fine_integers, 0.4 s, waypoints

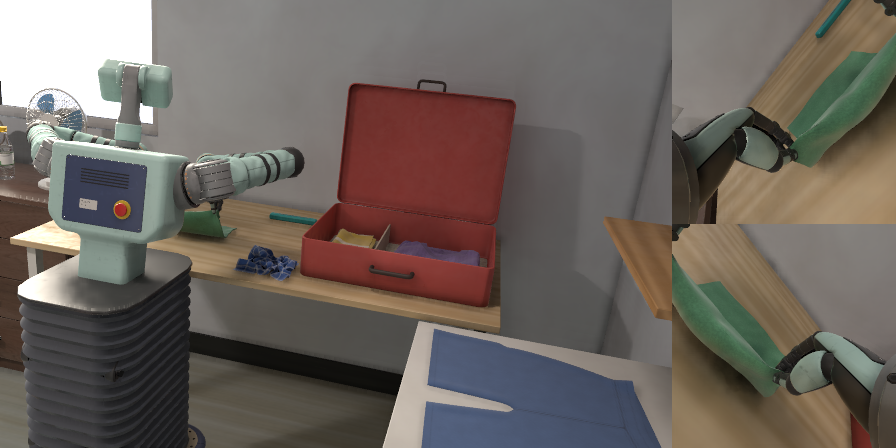R 508 -48 106, 0 0 -100, 100 8 0, 0, tips 12 37 102, 15 49 104, 3 47 103. L 508 170 106, 0 0 -100, -100 9 0, 0, tips 14 -34 103, 18 -46 105, 3 -45 104. Base. Camera -1351 -901 748, 93 21 -31, 25 -97 8
50810,-4757,10584,-21257,-23107,-29,0,1157,3675,10247,1451,4933,10412,271,4728,10332,50759,16991,10649,21161,-23199,-52,0,1391,-3378,10321,1825,-4635,10487,290,-4546,10408,0,0,0

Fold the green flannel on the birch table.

53500,-4973,9752,-21271,-23106,-64,0,1628,5918,9049,1639,3293,9714,378,4239,10100,53445,16821,9797,21176,-23211,-21,0,1644,-5814,9073,1614,-2849,9584,373,-3911,10052,-1,8,0
